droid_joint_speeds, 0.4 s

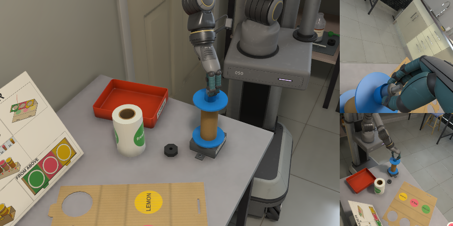R joints 24 14 5 93 33 49 -62, 532 -73 208, 0 0 -100, 90 45 0, 18, tips 13 23 105, 20 53 105, 6 53 106. Torso joints 441. Base. Camera 1316 75 831, -71 -23 -66, -29 96 -3

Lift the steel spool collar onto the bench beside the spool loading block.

[-0.01, -0.02, -0.01, -0.06, -0.03, 0.07, 0.06, 0.99, 0.001, 0.018, -0.006, 0.000, -0.007, -0.002, 0.000, -0.010, -0.003, 0.000, 0.000, 0.000, 0.000]
